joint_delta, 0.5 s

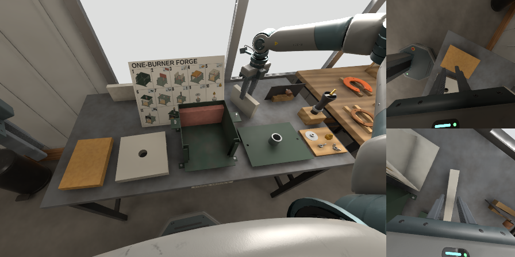R joints 105 47 -124 85 -77 69 14, 662 -392 834, 0 -1 -100, 32 -95 0, 41. L joints 108 74 -92 135 104 -97 2, 400 362 984, 1 0 -100, 86 50 0, 29. Torso joints 632. Base. Camera 128 -14 1348, 59 -11 -80, -19 -98 0

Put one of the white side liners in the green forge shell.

R498501499500503493497460
